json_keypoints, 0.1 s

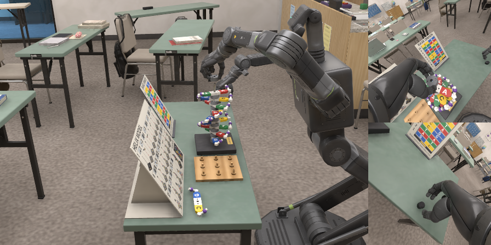R 386 -442 60, -1 0 -100, 98 21 -1, 38, tips 15 20 124, 24 73 125, 6 73 125, -10 40 66, -21 39 59. L 461 -30 325, -12 -28 -95, -92 38 0, 27, tips 15 -26 124, 24 -68 125, 6 -67 125, -10 -43 56, -22 -42 51. Base. Camera 553 1537 821, 2 -91 -41, -100 -1 -3
{"right": {"points": [387.0, -441.8, 180.3, 357.8, -447.7, 60.5, 414.7, -435.8, 60.2], "thumb": [15.1, 20.0, 124.3], "index": [24.0, 73.3, 125.2], "middle": [6.0, 73.2, 125.0], "ring": [-9.8, 40.0, 65.8], "little": [-21.5, 38.9, 59.3]}, "left": {"points": [475.4, 3.6, 439.7, 439.8, -21.5, 325.5, 483.0, -39.3, 325.5], "thumb": [15.3, -26.0, 124.1], "index": [24.3, -68.0, 125.2], "middle": [6.1, -67.4, 125.2], "ring": [-10.2, -43.0, 56.0], "little": [-21.9, -41.5, 50.7]}, "base": [0.0, 0.0, 0.000]}

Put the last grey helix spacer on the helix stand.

{"right": {"points": [386.9, -440.6, 179.9, 357.7, -446.6, 60.1, 414.4, -434.6, 59.7], "thumb": [15.3, 19.8, 124.2], "index": [24.0, 73.4, 125.2], "middle": [6.0, 73.2, 124.9], "ring": [-9.8, 39.9, 65.8], "little": [-20.6, 38.9, 58.8]}, "left": {"points": [474.7, 5.2, 439.8, 445.9, -22.6, 325.6, 475.6, -34.9, 325.6], "thumb": [17.3, -46.1, 118.2], "index": [22.7, -57.4, 122.2], "middle": [5.9, -57.6, 121.9], "ring": [-10.8, -42.6, 55.6], "little": [-21.2, -40.7, 51.4]}, "base": [0.2, -0.1, 0.000]}
